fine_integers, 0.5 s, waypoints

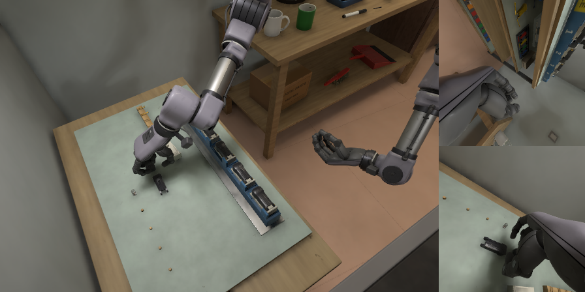R 390 -466 65, 0 0 -100, 65 -76 0, 18, tips 16 23 108, 23 69 109, 5 44 74, -11 40 66, -27 38 59. L 101 -61 41, -45 -80 40, -12 50 86, 10, tips 15 -34 124, 22 -59 125, 5 -59 125, -12 -60 122, -31 -61 110. Base. Camera 716 -111 707, -56 -27 -78, -37 93 -5
39011,-46598,6483,-29414,-10897,17,1803,1588,2337,10835,2293,6920,10941,500,4360,7421,-1130,3994,6564,-2710,3785,5917,10076,-6076,4124,10513,-4864,-1429,971,1525,-3448,12436,2151,-5918,12537,500,-5919,12526,-1190,-5982,12184,-3098,-6097,10957,0,0,0

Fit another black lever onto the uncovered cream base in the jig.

40952,-45713,1045,-29531,-10689,23,1822,1593,2315,10836,2327,6923,10937,500,4360,7431,-1152,4015,6530,-2737,3779,5926,10036,-6077,4124,10508,-4866,-1435,957,1535,-3452,12438,2151,-5923,12474,500,-5863,12456,-1235,-5976,12188,-3113,-6147,10955,-2,-4,0
